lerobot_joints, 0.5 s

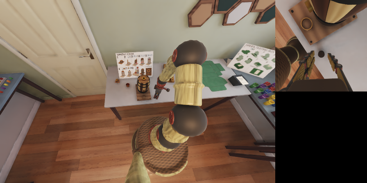R joints 20 9 47 105 0 20 -73, 427 -146 56, -1 0 -100, 80 -60 -1, 51. Torso joints 268. Base. Camera 40 173 942, 48 -13 -87, -26 -97 0
{"j1.pos": 20.3, "j2.pos": 9.2, "j3.pos": 46.6, "j4.pos": 104.6, "j5.pos": -0.3, "j6.pos": 19.8, "j7.pos": -72.8, "grip.pos": 39, "t1.pos": 267.5, "forward.pos": 0.0, "left.pos": 0.0, "turn_left.pos": 0.0}

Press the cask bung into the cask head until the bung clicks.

{"j1.pos": 20.4, "j2.pos": 11.2, "j3.pos": 47.9, "j4.pos": 103.6, "j5.pos": -0.2, "j6.pos": 17.2, "j7.pos": -73.1, "grip.pos": 11, "t1.pos": 267.5, "forward.pos": -0.2, "left.pos": 0.0, "turn_left.pos": 0.0}
